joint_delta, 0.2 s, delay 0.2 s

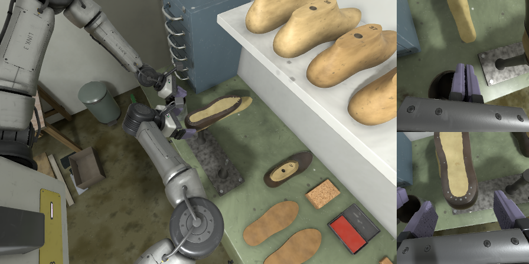R joints 82 -16 -96 89 -146 94 99, 464 232 1075, 75 8 -65, 11 -99 0, 94. L joints -47 132 -2 115 -29 -18 -33, 509 407 1011, 66 -19 -73, -28 -96 0, 2. Torso joints 569. Base. Camera 398 -128 1645, 15 46 -87, 93 -36 -3

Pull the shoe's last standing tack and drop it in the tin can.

R536497500556540540542500 L459481486500508444497498 B500500500
